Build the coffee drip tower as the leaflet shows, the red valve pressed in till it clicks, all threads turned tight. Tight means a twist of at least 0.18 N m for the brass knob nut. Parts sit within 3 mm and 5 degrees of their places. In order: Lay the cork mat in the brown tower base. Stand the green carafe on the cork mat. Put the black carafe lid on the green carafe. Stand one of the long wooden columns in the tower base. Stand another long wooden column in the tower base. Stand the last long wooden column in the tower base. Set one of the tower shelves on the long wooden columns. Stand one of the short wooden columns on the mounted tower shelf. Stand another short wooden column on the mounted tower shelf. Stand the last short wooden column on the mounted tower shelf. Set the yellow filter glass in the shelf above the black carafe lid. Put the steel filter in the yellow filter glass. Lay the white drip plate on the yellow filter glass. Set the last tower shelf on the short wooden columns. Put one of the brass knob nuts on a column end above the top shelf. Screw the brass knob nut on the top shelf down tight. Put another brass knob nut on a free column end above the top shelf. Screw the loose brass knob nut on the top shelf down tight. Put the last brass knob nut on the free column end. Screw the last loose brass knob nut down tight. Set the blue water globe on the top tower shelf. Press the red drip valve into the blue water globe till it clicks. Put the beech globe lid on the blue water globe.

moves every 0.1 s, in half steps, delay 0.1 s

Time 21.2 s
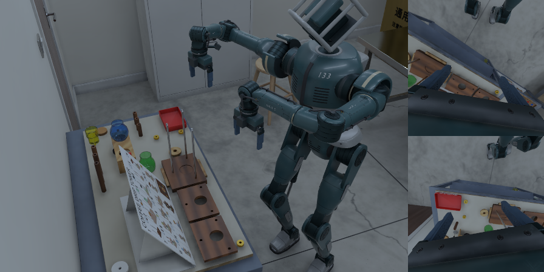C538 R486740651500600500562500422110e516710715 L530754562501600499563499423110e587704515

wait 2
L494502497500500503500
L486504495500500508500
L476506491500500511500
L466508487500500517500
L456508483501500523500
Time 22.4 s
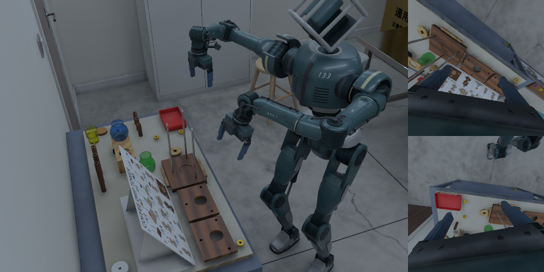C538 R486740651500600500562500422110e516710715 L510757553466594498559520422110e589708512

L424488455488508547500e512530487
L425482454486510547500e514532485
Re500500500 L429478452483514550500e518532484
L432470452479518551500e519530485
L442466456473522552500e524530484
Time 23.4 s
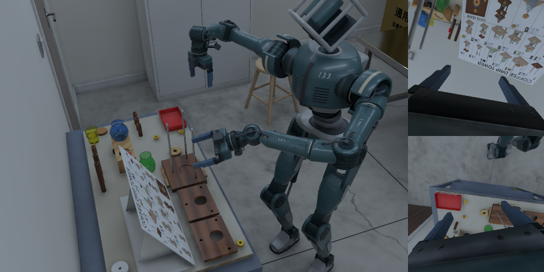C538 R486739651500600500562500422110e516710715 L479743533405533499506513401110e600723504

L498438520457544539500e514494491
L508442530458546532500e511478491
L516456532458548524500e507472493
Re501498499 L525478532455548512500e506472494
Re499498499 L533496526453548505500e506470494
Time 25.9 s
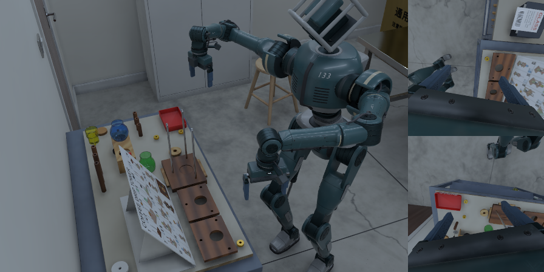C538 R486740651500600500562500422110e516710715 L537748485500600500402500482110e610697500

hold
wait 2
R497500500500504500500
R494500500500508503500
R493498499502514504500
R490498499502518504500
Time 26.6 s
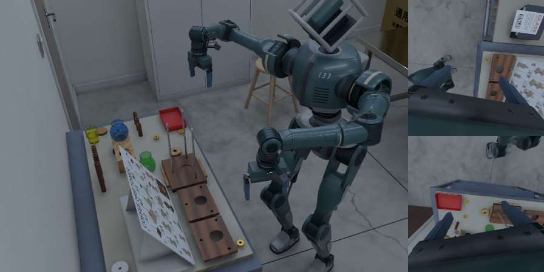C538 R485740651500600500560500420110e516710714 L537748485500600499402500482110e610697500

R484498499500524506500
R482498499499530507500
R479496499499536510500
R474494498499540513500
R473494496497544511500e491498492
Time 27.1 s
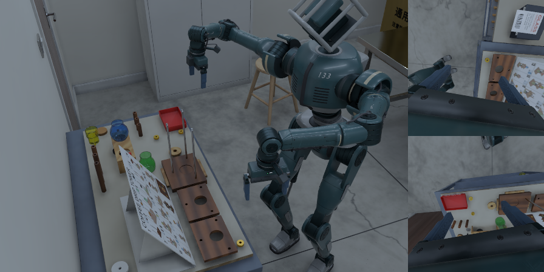C538 R481739651493600501538504408110e515709714 L537748485500600499402500483110e610697500

R470494497496548513500e491498492
R467494497495552514500e491498492
R466492495493556516500e491496492
R464492494491558516500e490498490
R462492491488562519500
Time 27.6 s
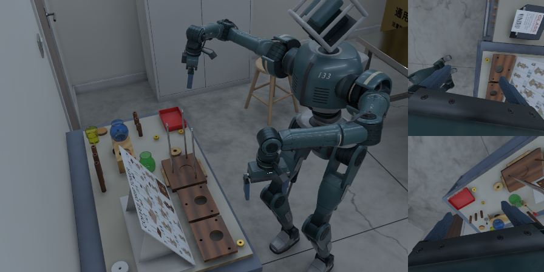C538 R472737650482598504491502400110e513708712 L537748485500600499402500483110e610697500

R462492491486564520500
R462490491484564520500
R460490490479568519500e487500485
R460492490476568519500e485506483
R460492487475566520500e488508489
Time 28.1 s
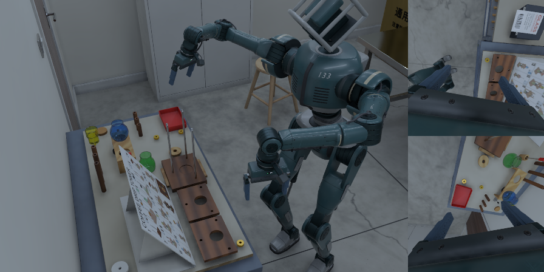C538 R461734647467594506436482425110e510707708 L537748485500600499402500483110e610697500

R460490487471568522500e487506485
R462492488469566521500e488506486
R463494487467564521500e488510486
R461494485465564519500e488510486
R463494487464564518500e488510486
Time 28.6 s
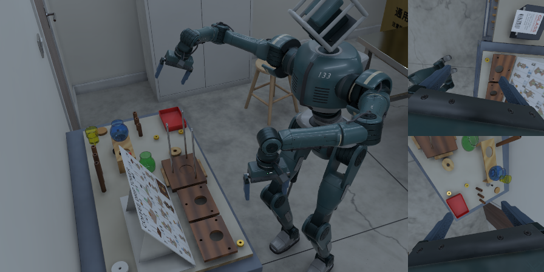C538 R451732644453588506412454484110e507709704 L537748485500600499402500483110e610697500

R466496487462562519500e490512488
R467498488461558518500e491512489
R469498492462556517500e491512489
R469500492461556515500e490516488
R472502492461552515500e491518489
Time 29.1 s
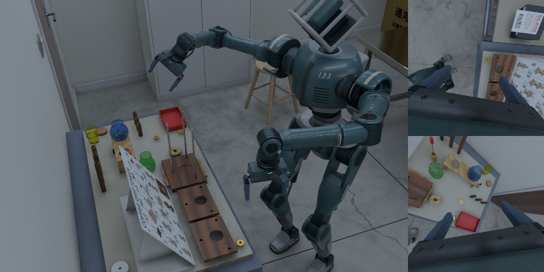C538 R442731641443582506428447544110e504712700 L537748485500600499402500482110e610697500

R474502495462548514500e494518492 Le500500500
R476502496464546512500e497516492
R477504495465542511500e496514490
R479506496466540512500e496516490
R482506499471536511500e498516496
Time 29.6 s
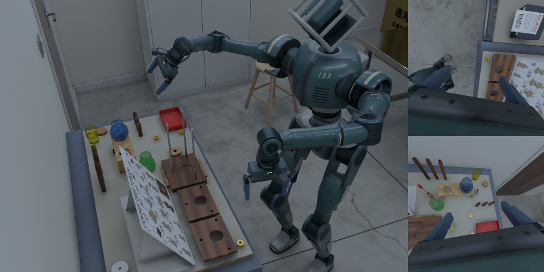C538 R434732639435576506470467589110e502716697 L537748485500600499402500483110e610697500

R483504500472530509500e498512496
R484504502473528508500e498510496
R487506502479524505500e498512496
R490504502482520505500e498510496
R493504502485516505500e498508496
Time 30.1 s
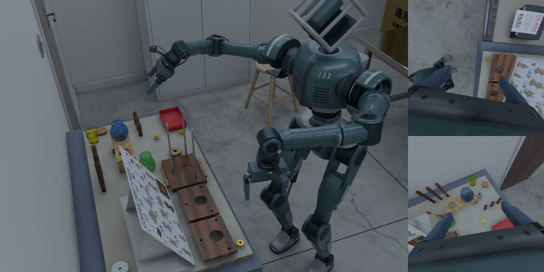C538 R429734639431572507500490600110e502720696 L537748485500600499402500483110e610697500

R493502502489512503500
R496502502494508503500
R499502501496506502500
hold
R500500500500500500500
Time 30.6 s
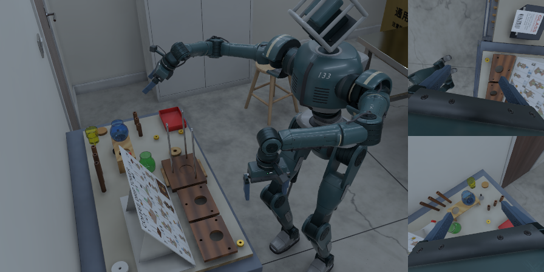C538 R428734639430571508510499599110e502722696 L537748485500600499402500483110e610697500

hold
hold
L500500500501500499460
R500502500500500500462 L500500500501500499460
R500516500 L500500500500500500460
R500536500 L500500500500500500460
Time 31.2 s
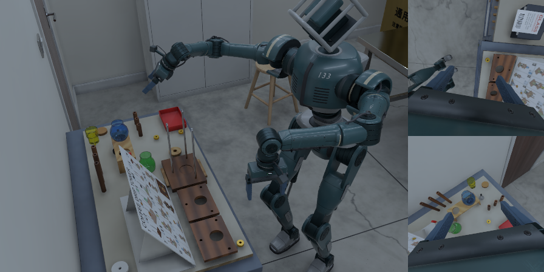C538 R428735639430571508511500599103e502722696 L537748485501600500402501482091e610697500

R500558500 L500500500500500500460
R500570500 L500500500500500500461
R500562500
R500544500
R500522500
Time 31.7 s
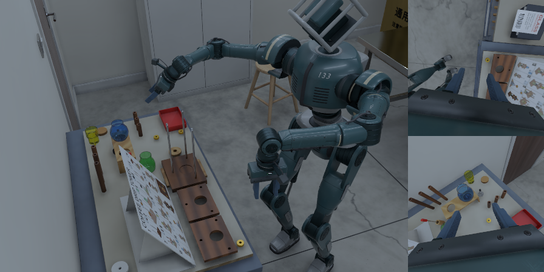C538 R428749639430571508511500599072e504724699 L537748485501600500402501482051e610697500

hold
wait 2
B500498500
B501495501
L499500501 B501491503
B501487504
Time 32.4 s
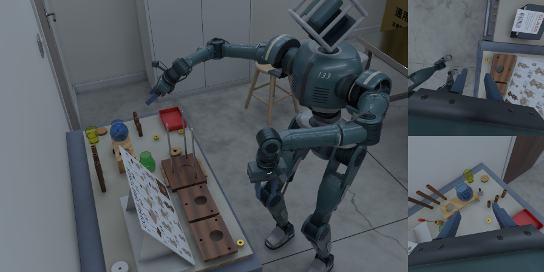C538 R427752640430571508511500599072e503725699 L537748485501600500402501482039e610697501

B502483504
B502480505
B502477506
B503474507
B503472507
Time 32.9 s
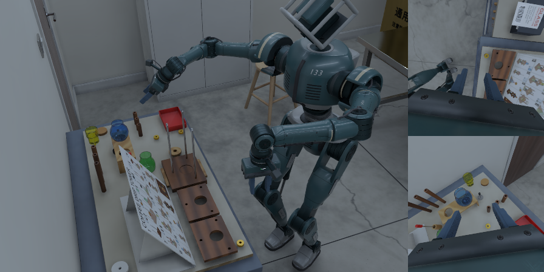C538 R420752643430571506509500600072e495725704 L532748491501600500402501480039e605697508

B503470508
B504467509
B504465509
B504464509
B504463510
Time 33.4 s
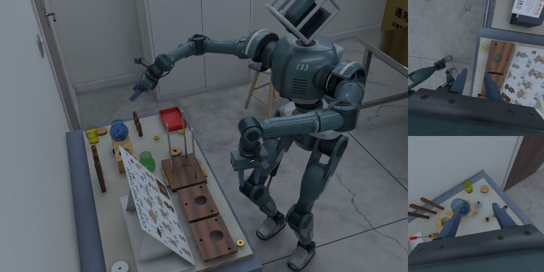C538 R409752648430571504506500600072e480725712 L525748499501600500403501478039e596697520

B504462510
B504461510
B505462510
B505463510
B504464510
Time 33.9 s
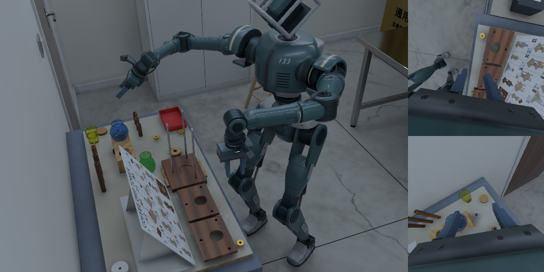C538 R391752656430571501502500600072e461725722 L514748512501600500404501474039e585697534

B504464510
B504465509
B503467508
B503470508
B503473508
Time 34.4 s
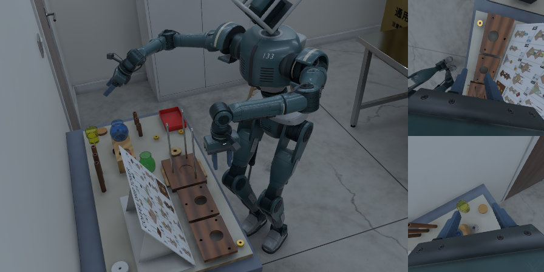C538 R376752661430571499498500600072e444725730 L503748522501600500405501470039e574697546

B503476506
B502478505
B502481505
B502484505
B501488503
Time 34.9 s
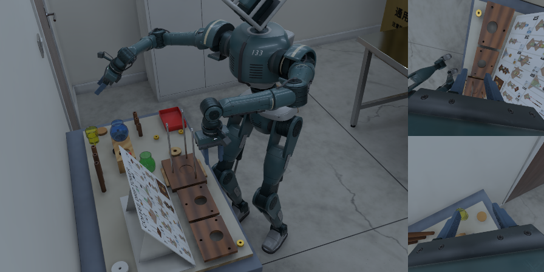C538 R366752665430571497496500600072e432725735 L497748528501600500405501468039e566697554

B501492502
B501496501
hold
hold
hold
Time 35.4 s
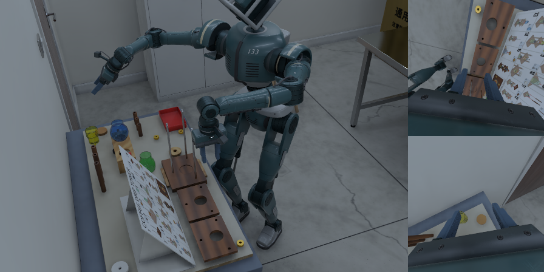C538 R362752666430571497495500600072e428725736 L494748530501600500406501467039e564697557

hold
hold
hold
R500502500 L500502500
R500512500e500512500 L500512500e500512500
R500526500e500528500 L500526500e500526500
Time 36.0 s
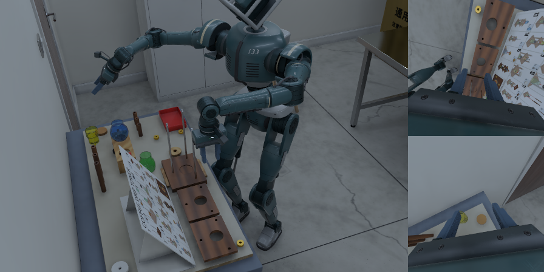C538 R363752666430571496495500600072e428725736 L495748530501600500405501467039e564697557

R500540500e500538500 L500540500e500538500
R500548500e500542500 L500548500e501544499
R500546500e501540501 L500548500e501544499
R500542500e500538500 L500542500e500540500
R500540500e500540500 L500540500e500540500
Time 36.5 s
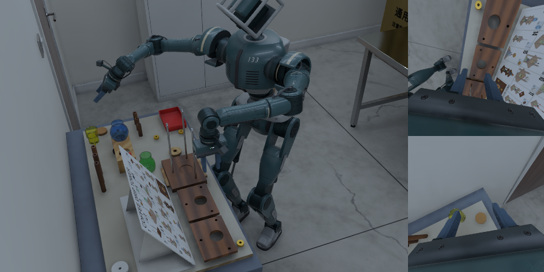C538 R363764666430571497495500600072e428735736 L495760530501600500405501467039e564707557

R500538500e500540500 L500538500e500538500
R500538500e500538500 L500538500e500538500
R500538500e500538500 L500538500e500538500
R500538500e500538500 L500538500e500538500
R500534500e500536500 L500534500e500536500
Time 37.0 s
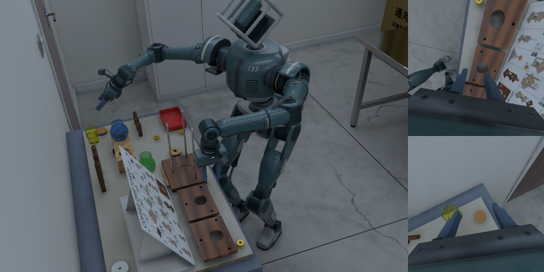C538 R363775666430571497495500600072e428745736 L495771530501600500405501467039e564718557

R500534500e500534500 L500532500e500534500
R500534500e500534500 L500532500e500534500
R500532500e500534500 L500532500e500534500
R500522500e499532499 L500524500e499530501
Re499520499
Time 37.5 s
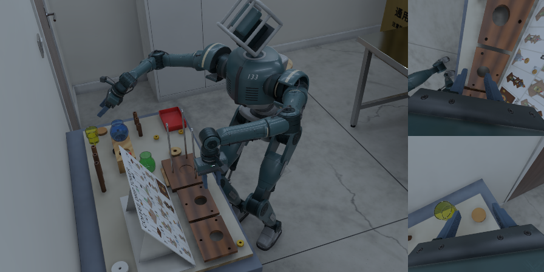C538 R362783666430571497495500600072e428755736 L495779530501600500405501467039e564728556

hold
hold
hold
hold
R501516499
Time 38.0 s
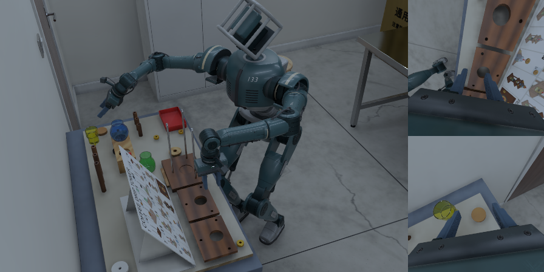C538 R362784666430571497495500600072e428757736 L495780530501600500405501467039e564730557

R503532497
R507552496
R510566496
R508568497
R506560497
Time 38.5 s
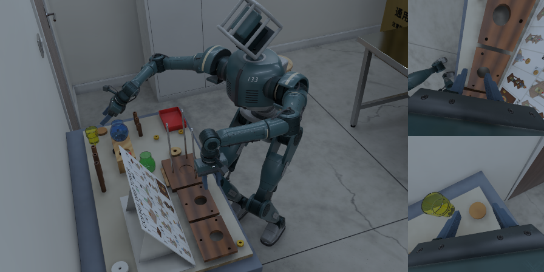C538 R364797665430571497495500600072e429760737 L495780530501600500405501467039e564730557

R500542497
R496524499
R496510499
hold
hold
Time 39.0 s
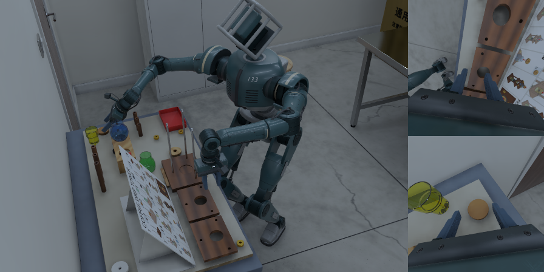C538 R364805664430571496495500600072e429763736 L495780530501600500405501467039e564730557

hold
hold
R509496508500506500500
R522492515500514497500
R537490519498520493500
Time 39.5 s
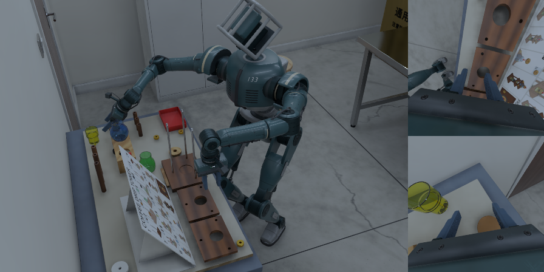C538 R365804666430571499498500600072e429762737 L494781530501600500405501467039e564730557

R547492517498526490500
R547498512500526492500
R543502505498522493500
R523506502498514496500
R507510501500506497500
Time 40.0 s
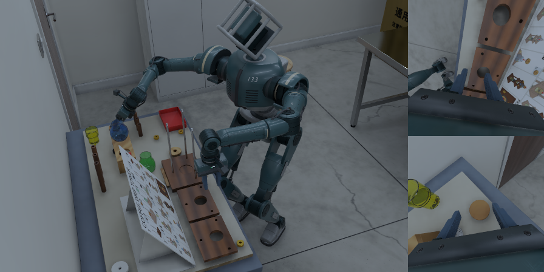C538 R377803669436576512519501598072e429763735 L495781530501600500406501467039e564730557

hold
R500504500
hold
hold
R494514506
R488528510
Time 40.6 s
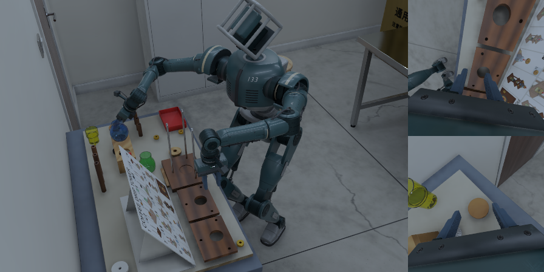C538 R377804669437576513521501598072e429763735 L495781530501600500405501467039e564730557

R483528509500502500500
R483522506
R489516503
R493510502
hold
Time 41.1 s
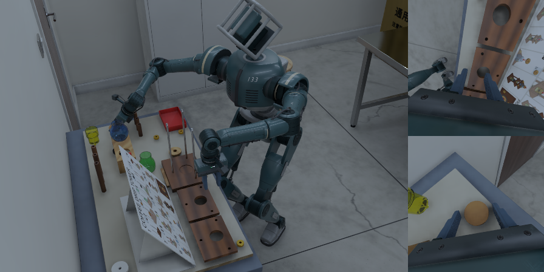C538 R373811671437576513522501598072e429765735 L495781530501600500405501467039e564730557

hold
R500500500500500500480
hold
hold
hold
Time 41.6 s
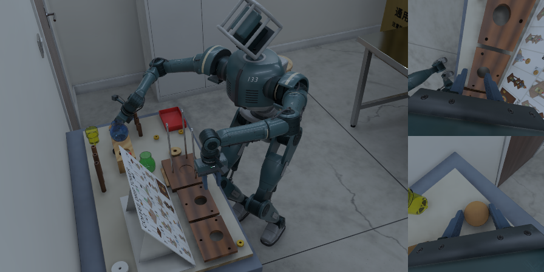C538 R373811671437576513521501598058e429765735 L495781530501600500405501467039e564730557

hold
hold
R500486500
R500472500
R500468500
R500470500
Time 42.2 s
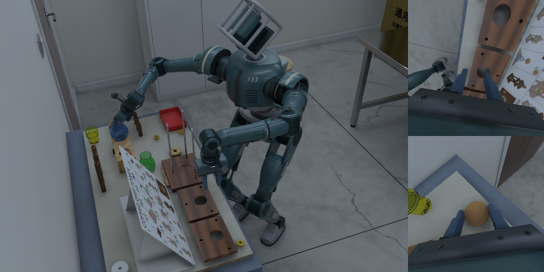C538 R373807671437576513521501598054e429764735 L495781530501600500405501467039e564730557

R500482500
R500494500
hold
hold
R504484498500498500500
R511468494
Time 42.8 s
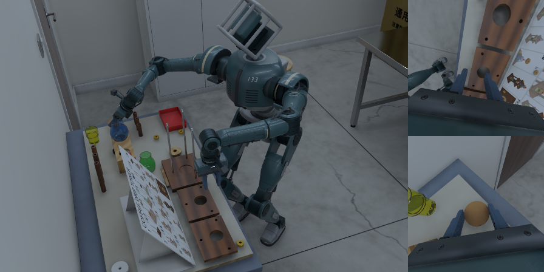C538 R373804671437576513521501598054e429763735 L495781530501600500405501467039e564730557

R534458485500496500500
R559454470500494500500
R577456463500494500500e491494480
R585460460500492500500
R589464458500492500500
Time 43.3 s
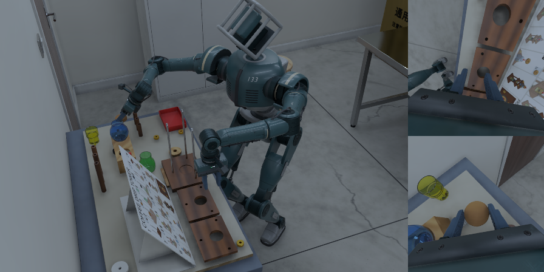C538 R385793665436576510517501599054e428761733 L495781530501600500405501467039e564730557

R589468455500492500500e485496452
R587472455501492499500e482478450
R587476455501490499500e482458447
R588480454500490500500e482436444
R589482452500492500500e484424433
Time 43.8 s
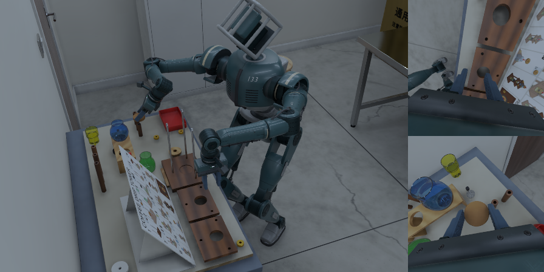C538 R411784652436576504507501600054e423757721 L494780530501600500405501467039e564730557

R591484451500492500500e492424421 Le500500500
R592488450500490500500e499430414
R593494448501488499500e510442402
R592496447501490499500e516446402
R591500445499490499500e530442399
